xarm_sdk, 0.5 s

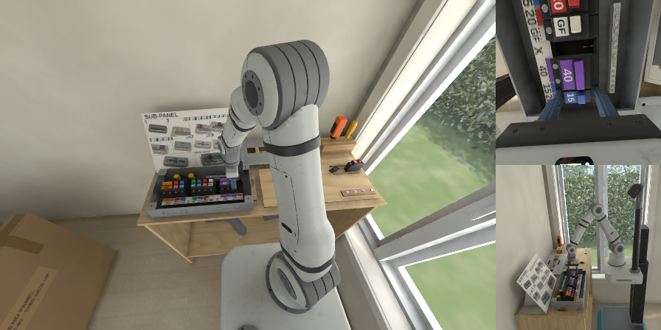R 445 171 79, -1 -1 -100, 100 0 -1, 55. Base. Head -5 49. Camera 1 144 693, 65 -6 -76, -9 -100 0
arm.set_servo_cartesian([444.6, 170.6, 78.7, -179.7, 0.4, 90.2])
arm.set_gripper_position(428)
base.move(0.0, 0.0, 0.0)
head.move(-4.9, 49.0)

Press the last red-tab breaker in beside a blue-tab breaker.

arm.set_servo_cartesian([444.1, 169.2, 88.9, -179.8, 0.3, 90.0])
base.move(0.1, 0.0, 0.0)
